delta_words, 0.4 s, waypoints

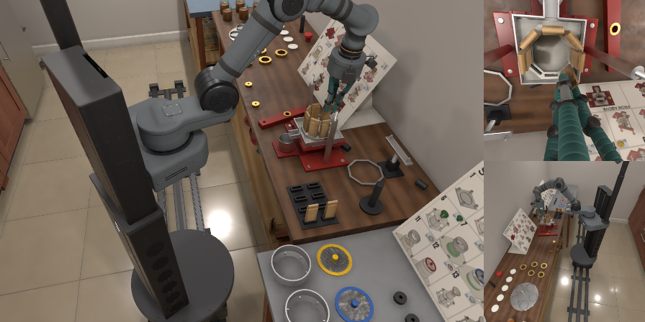R 283 704 922, -8 99 6, -84 -10 54, 14. Base. Camera 1648, -1 72 69, 100 1 0

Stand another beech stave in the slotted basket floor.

R right 1 down 1 close 14 B500500500
